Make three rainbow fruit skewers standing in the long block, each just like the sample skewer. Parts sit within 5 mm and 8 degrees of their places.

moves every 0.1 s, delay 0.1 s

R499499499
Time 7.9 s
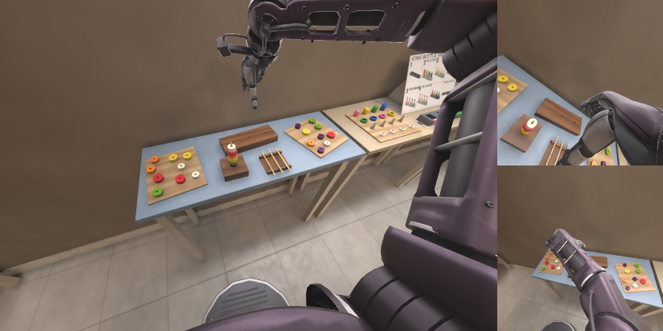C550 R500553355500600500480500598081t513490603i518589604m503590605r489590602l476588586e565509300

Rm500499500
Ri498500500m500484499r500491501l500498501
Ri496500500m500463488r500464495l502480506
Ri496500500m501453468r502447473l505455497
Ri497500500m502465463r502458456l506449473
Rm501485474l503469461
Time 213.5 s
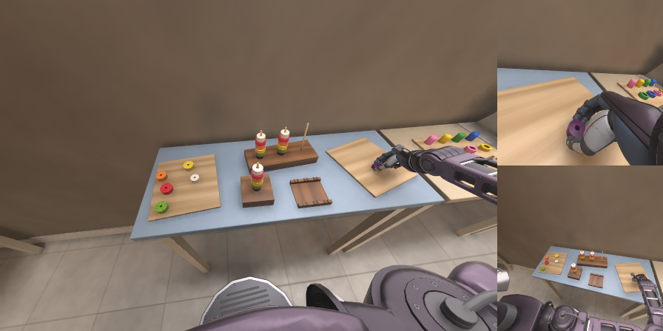C550 R619617349470593523562501579024t513519604i520555606m505557605r492534555l482533550e612552257

Rt501508499r500500497l500500498
Ri499497499m500498499
Rm500497499l500500498
Rt500505499r500500498l500500498
Rr500500498
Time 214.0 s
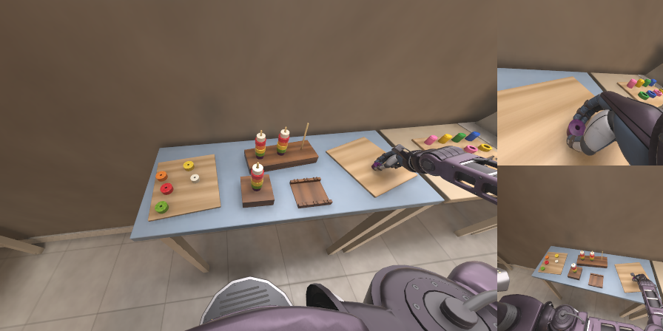C550 R619617349470593523562501579023t513521604i520556605m505557605r492534552l482533547e612552257

Rl500501498
R498495500
R497488500
R489479502500499500500r500501499
R477470506500498500500
R466466509500496500500
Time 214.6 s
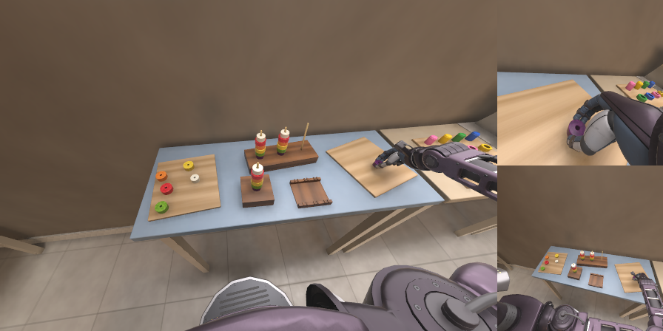C550 R617613349470593523562500579023t513521604i520555605m505557605r492534550l482534545e613552256

R459467511500493500500
R455471513500491500500
R454473513500491500500
R452474513500492500500
R453475513500492500500
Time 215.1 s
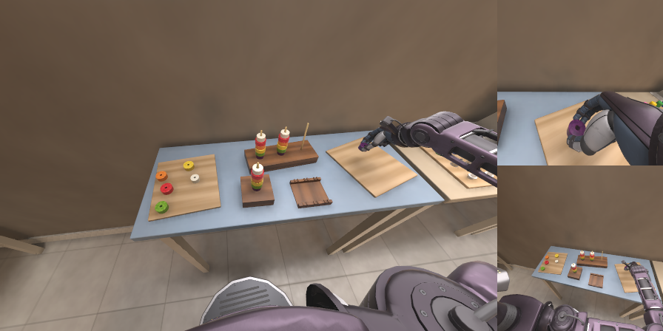C550 R597596355468593519552500586022t513521604i520555605m505557605r492535550l482534545e612552260

R452476513500491500500
R452477513500491500500
R451478514500491500500
R451479514500492501500
R452482513501493501500e485499531
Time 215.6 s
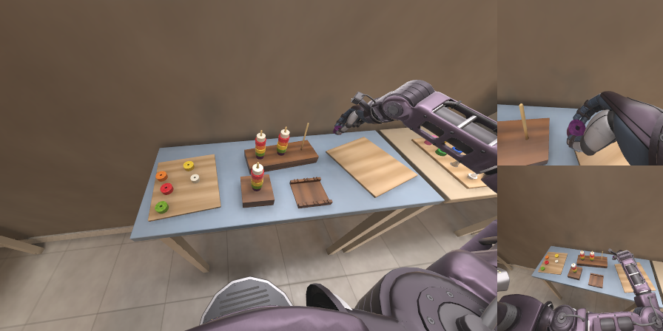C550 R572584362466593514538500593022t513521604i520555605m505557605r492535550l482534545e607554274

R456487511501496500500e484498528
R464492509500498500500e486499523
R475499506
R486501503
hold
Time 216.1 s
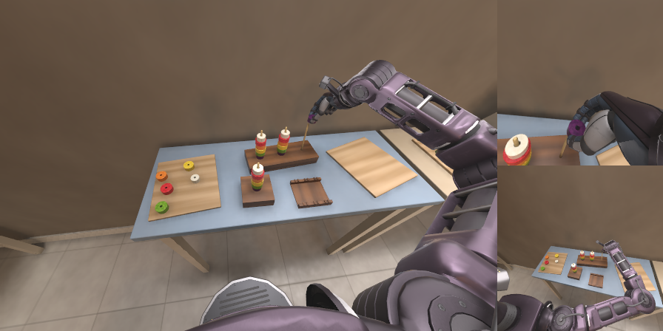C550 R552578368464593511531500595022t513521604i520555605m505557605r492535550l482534545e600554287

hold
hold
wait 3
R500500498
hold
hold
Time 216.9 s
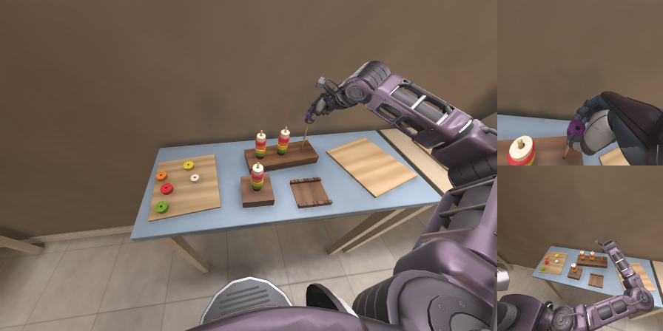C550 R551579368464593511531500595022t513521604i520555605m505557605r492535550l482534545e599554288

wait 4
R498500500
R498501501
R498502500
R499502499
R499504499
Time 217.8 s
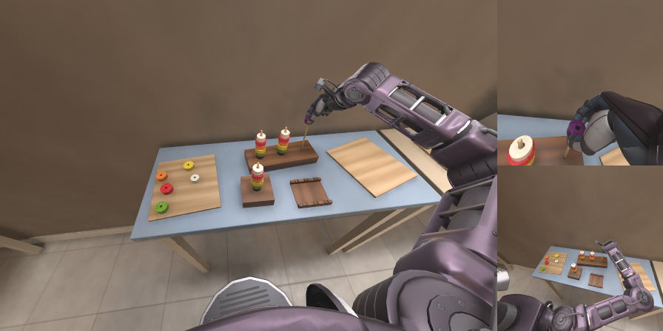C550 R550579368464593511531500595022t513521604i520555605m505557605r492535550l482534545e599554288

R499507499
R500514499
R501522499
R501531499
R500538499
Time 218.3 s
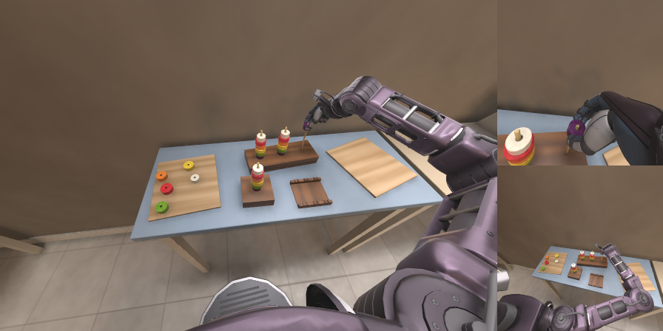C550 R551587368464593511531500595022t513521604i520555605m505557605r492535550l482534545e600556287

R500541498
R501540498
R501534498
R500526499
R499516499
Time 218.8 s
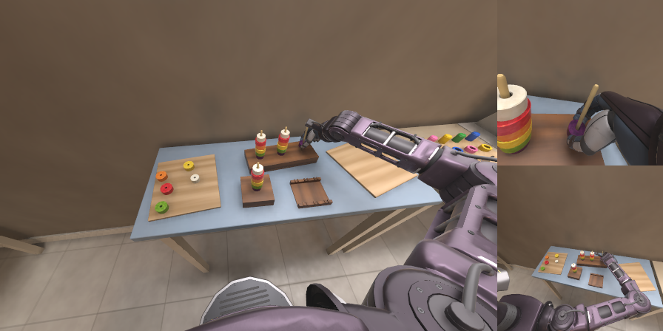C550 R551607368464593511531501595022t513521604i520555605m505557605r492535550l482534545e600562286

R499508499
hold
hold
hold
Rt500503500i500499500m500499500
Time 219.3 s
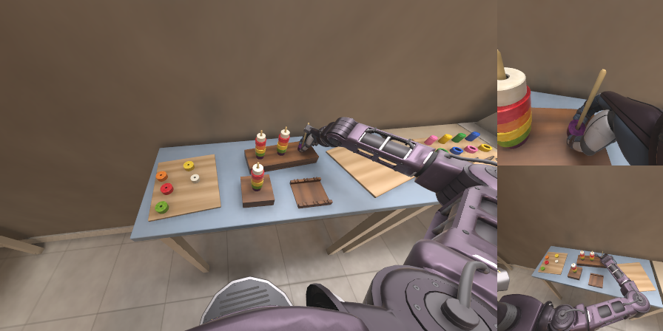C550 R552611368464593511531500595022t513521604i520555605m505557605r492535550l482534545e600564286

Rt501500500i500500501m500499500
Rt500498500i500502500m500502500
Rt500496500i500503500m500504500
hold
Rt500499500i500504500r500500501l500500501
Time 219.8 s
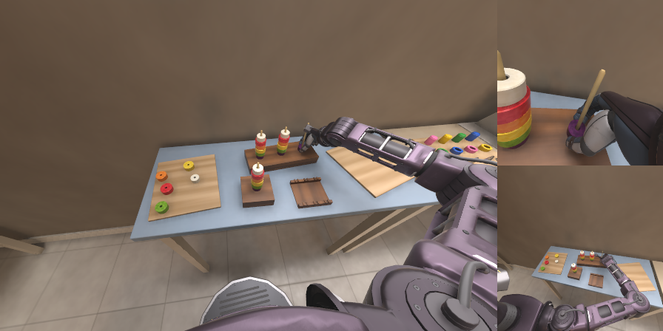C550 R552611368464593511531500595028t513518604i520558605m505560605r492535550l482534545e600564286

Rr500500502l500499502
Rm500501500l500499503
R501496499r500500502l500499503
R503489498l501499502
R508477496t500496500i500503500m500503500r500500502l500500501
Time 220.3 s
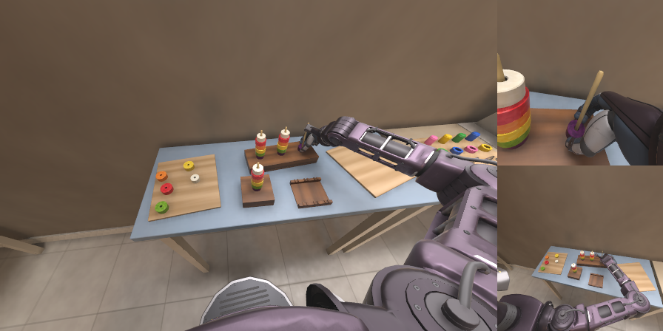C550 R552610368464593511531500595031t513518604i520561605m505562605r492534552l482533548e600563285

R513463495500499499500l500500501
R517453494500498500500t500497500i500503500r500500502l500500501
R517449493500497500500
R509451491500496500500
R495457487500495500500r500499501
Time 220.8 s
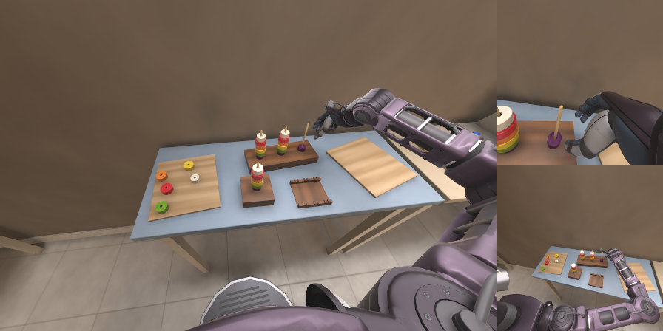C550 R560588365464593511528500596038t513514604i520565605m505564605r492534555l482533550e604557281

R477470484500494500500e500491502
R461484483500493500500e497495507
R450494482500492500500e492498514
R447499482500492500500e489502517
R447500481500492500500e487501520
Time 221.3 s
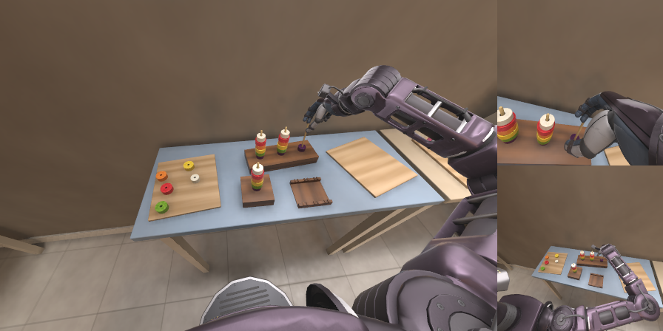C550 R543577356463593506516500599038t513514604i520565605m505564605r492533556l482533550e603554283

R448500481500492500500
R447500481500492500500
R447500482500492500500e480494525
R447500482499491500500
R448499481500491500500
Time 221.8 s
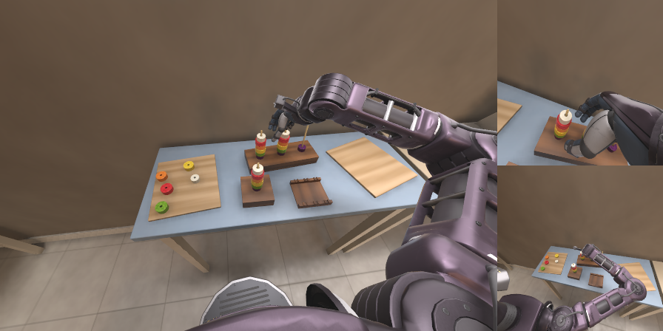C550 R515578347463593501502500600038t513514604i520565605m505564605r492533556l482533550e593554295

R448502480500492501500
R449505480500492501500
R451511480500492500500
R452517478500492500500
R454522478500492500500
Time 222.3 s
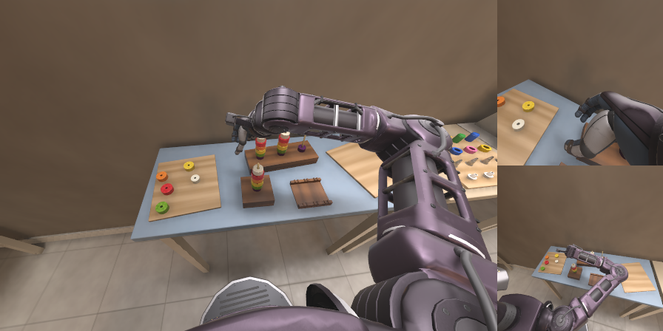C550 R488582337463593495487500599038t513514604i520565605m505564605r492533556l482533550e576555309

R455524478500492500500
R456525478500492500500
R456525477500492500500
R457525478500492501500e463469511
R457525478500493501500e459459510
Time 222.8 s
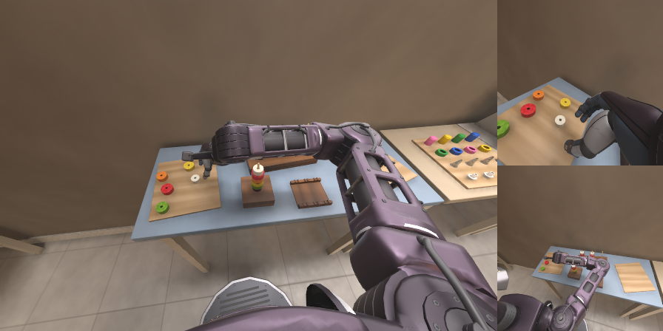C550 R465595325464593489472500596038t513514604i520565605m505564605r492533556l482533550e556563317

R458524479500494500500
R456524477500495500500
R458524479500496500500
R461523480e458517496
R470518484
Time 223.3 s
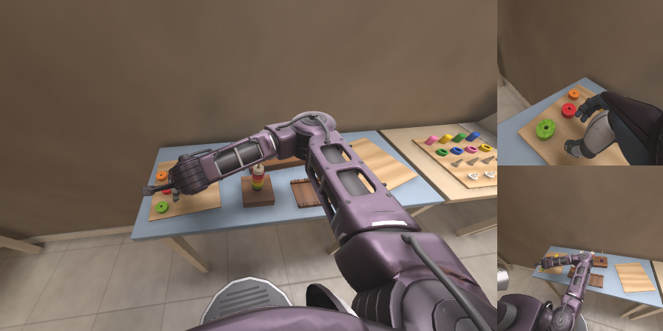C550 R442608314466593486463501593038t513514604i520565605m505564605r492533556l482533550e533559320

R479511488
R489506493
R496502497
hold
hold
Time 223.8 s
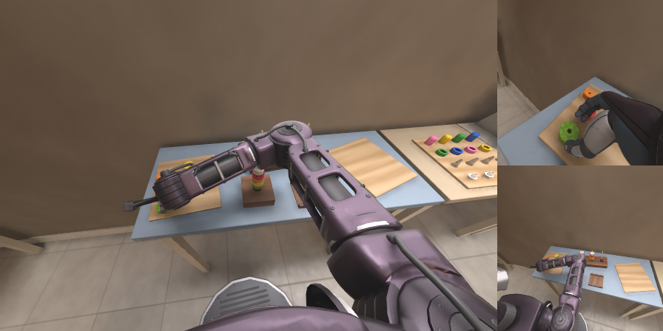C550 R435612310465593486463500593038t513514604i520565605m505564605r492533556l482533550e522563318

hold
R498506498501499500500
R496511497
R495512497
R495509498
R497506498
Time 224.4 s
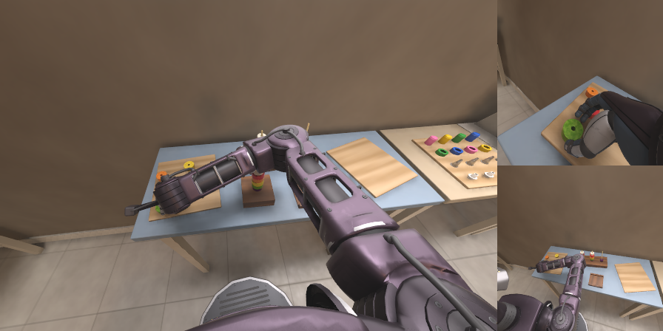C550 R433616309466593486462499592038t513514604i520565605m505564605r492533556l482533550e521566317

hold
hold
Rt500505500i500495500m500495500
hold
Rt500505500i500494500m500495500
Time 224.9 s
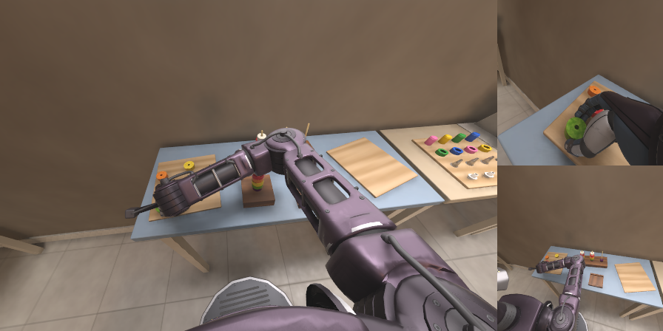C550 R433617309466593486462500593033t513516604i520562606m505562605r492533556l482533550e520567317

Rt500499500i500494500m500501500
Rt500502500i500499500m500499500
Rt500507499i500498499m500497499r500500498l500501499
Rt501508499l501500498
Rt501508499i500497499m500496499r500500497l501500498
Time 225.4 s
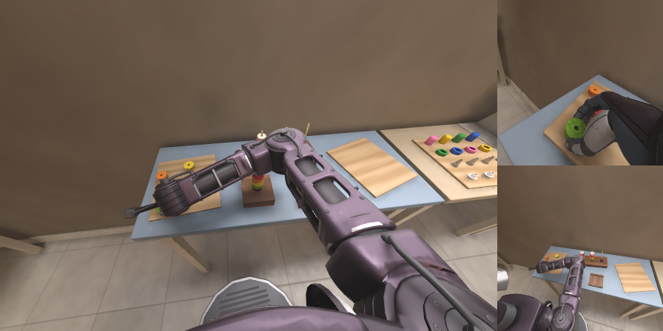C550 R433617309466593486462500593030t513517605i520559605m505560605r492533555l482533549e520567317

Rl501500498
Rt500506499r500500498l500500498
Ri499496500r500500498
R500498499
R501491499
R501482500i500497499r500501499l500501499e502486503
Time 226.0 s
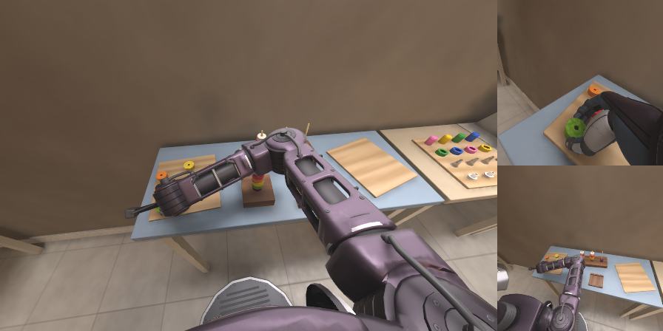C550 R433617309466593486462500593029t513518605i520559606m505560605r492533551l482533546e520567317

R503467501500501500500e503468505
R505454502e504452505
R509448504500502500500e509441502
R514448506500504500500t501507499r499501499e514445499
R522451510500505500500e523448496
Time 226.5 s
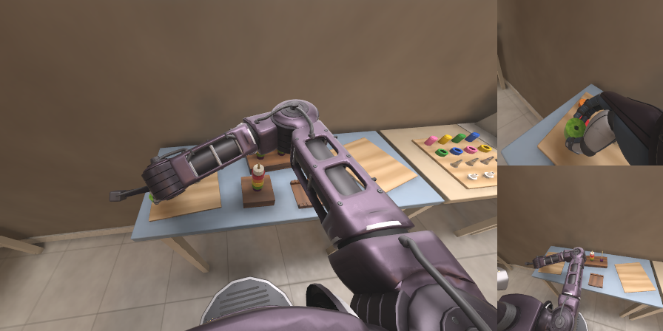C550 R435602310465593487463499593029t513518605i520559605m505559605r492534550l482534545e522548319

R530457514499506500500e531458495
R538466518500507499500e539465494
R543475521500507499500e545472492
R546485523500506500500e548484492
R548493524500507500500e550496493
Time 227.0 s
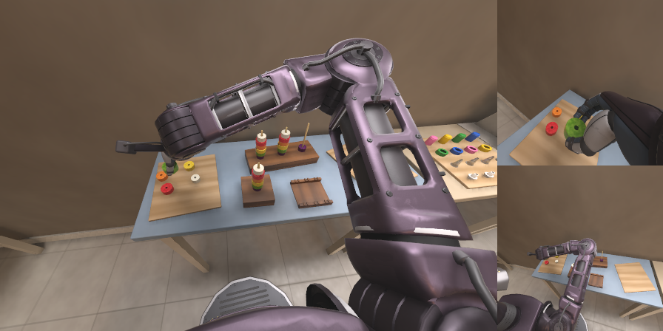C550 R453578319464593491475499597029t513518605i520559605m505559605r491535550l482534545e540527316

R549497525500507500500e550502491
R549500524500507499500
R548500523500506499500
R549500524500507499500
R548500524500507500500
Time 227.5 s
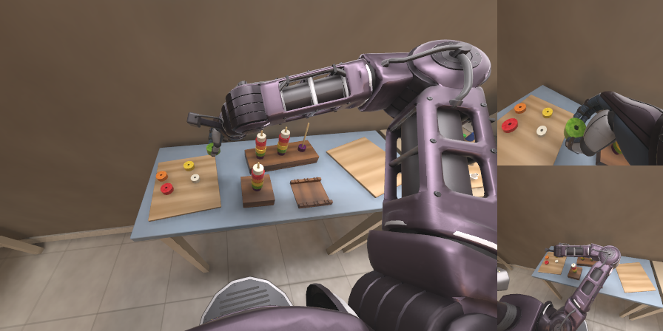C550 R479576332463593495487500599029t513518605i520559605m505559605r491535550l482534545e566528310

R548500524500507500500
R549500524500507499500
R549500525500507499500
R548500524500507500500
R548500524500507500500
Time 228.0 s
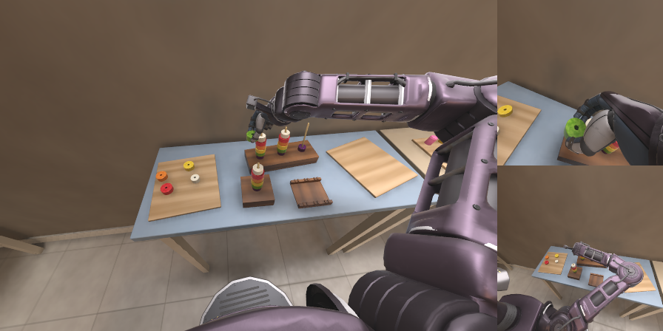C550 R505576345462593500499500600029t513518605i520559605m505559605r491535550l482534545e586535299

R549500524500507499500
R548500524501506499500e518506481
R548500525501505500500
R548501525500504500500
R545503522500503499500
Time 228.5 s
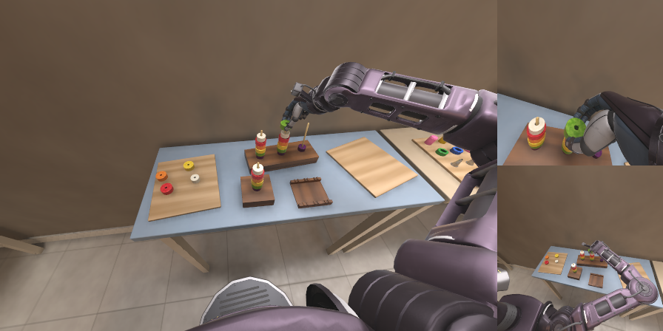C550 R532576359462593504510500599029t513518605i520559605m505559605r491535550l482534545e597540289

R539503520
R528503514501501500500
R517502508
R507501503
R501500501
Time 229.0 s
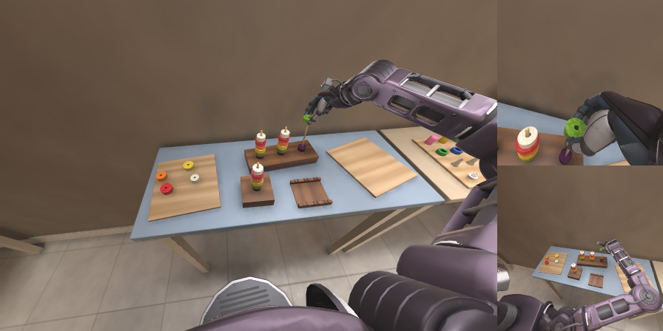C550 R550578368463593505513500599029t513518605i520559605m505559605r491535550l482534545e600544285

hold
hold
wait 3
R499500499
R499502500
R499505499
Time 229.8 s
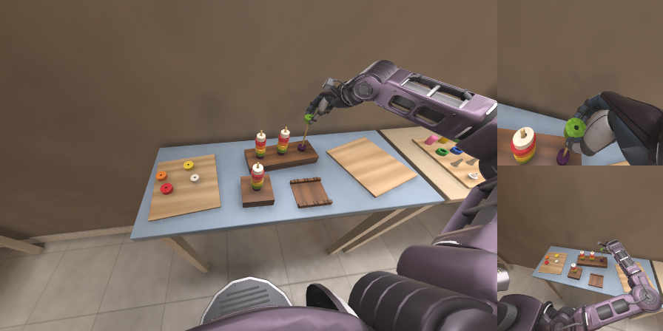C550 R551579368463593505513500599029t513518605i520559605m505559605r491535550l482534545e601544285

R499509499
R500518499
R500528499
R501538498e501509500
R501545497e500508501
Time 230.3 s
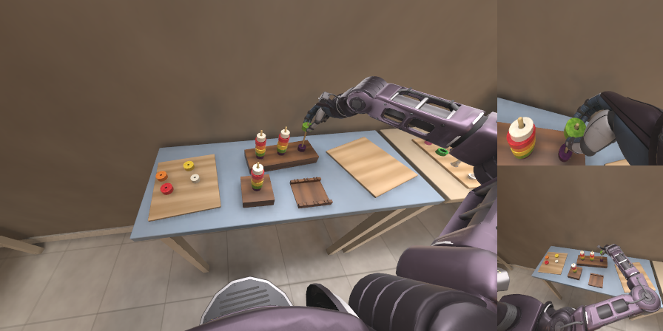C550 R551589368463593505513500599029t513518605i520559605m505559605r491535550l482534545e601546285

R501542498e499510503
R500533498e499508502
R500520498e499506502
R500509499
hold
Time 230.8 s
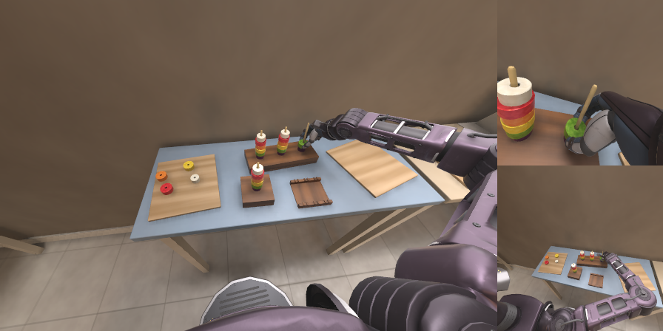C550 R552606368463593505513500599029t513518605i520559605m505559605r491535550l482534545e601550286

R499500499
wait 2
Rt500505499i499498500m500498500
Rt500502500i500499500m500499500
Rt500499500i500501500m500501500
Rt500497500i500503500m500503500
Rt500496500i500504500m500504500
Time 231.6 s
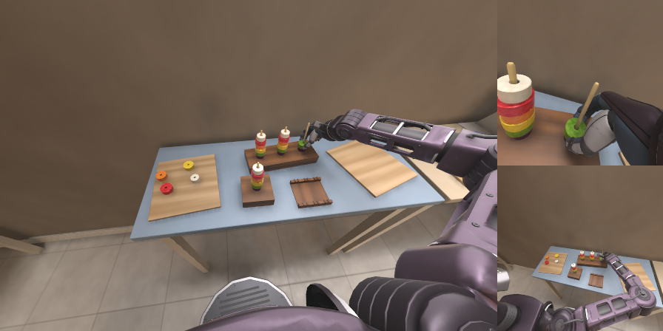C550 R552606368463593505513500599030t513517605i520560606m505560605r491535550l482534545e601550286

hold
Ri500503500r500500502l500500501
Rm500501500l500500502
R499498499i500501500l500500502
R502491499t500501500r500500502
R506482499t500499500i500501500m500501500l500500501
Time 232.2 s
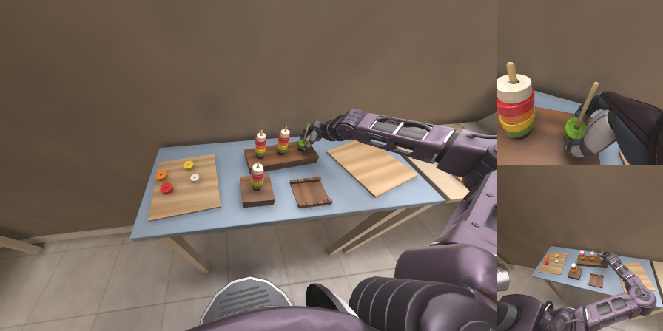C550 R552606368463593505513500599039t513513605i520565606m506564605r491535551l482534547e601550286

R512468498r500500502l500500501
R517455497500499500500t500499500l500500501
R519449496r500500502
R516448496500498500500l501500501
R502455495500497500500
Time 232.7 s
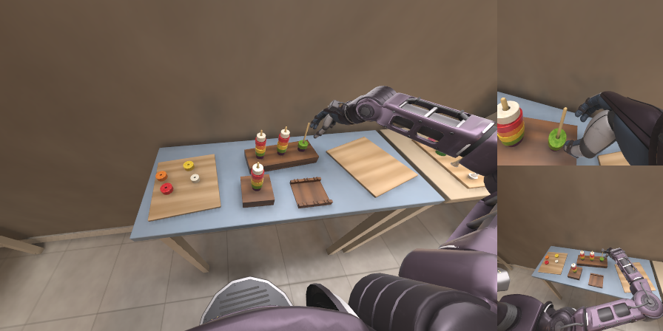C550 R559588367462593505513500599040t513513605i520566606m506565605r491535554l481534548e604547281

R484466494499496499500r500499501
R463481494499496499500l500499501e492488511
R449494495500496500500e488489517
R443502495500495500500e485490520
R443504494500495500500e483490521
